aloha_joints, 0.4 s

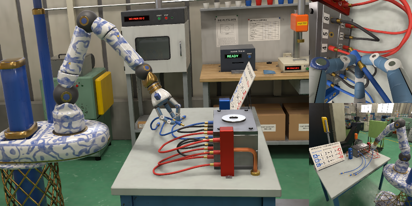R joints -16 17 -25 124 -47 12 -111, 541 -122 1008, 49 -32 -81, -70 42 -58, 10, tips 0 -17 143, 10 4 144, -10 3 144. Torso joints 560. Base. Camera 535 -1761 1525, -4 97 -26, 100 3 -6
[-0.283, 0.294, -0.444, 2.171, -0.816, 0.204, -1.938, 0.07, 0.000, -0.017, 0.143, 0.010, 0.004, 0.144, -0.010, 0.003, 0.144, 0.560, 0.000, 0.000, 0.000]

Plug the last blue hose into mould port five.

[0.116, 0.322, -0.198, 2.163, -0.730, -0.076, -2.389, 0.00, 0.000, -0.009, 0.139, -0.011, -0.003, 0.130, 0.011, -0.003, 0.130, 0.560, 0.000, 0.000, 0.000]
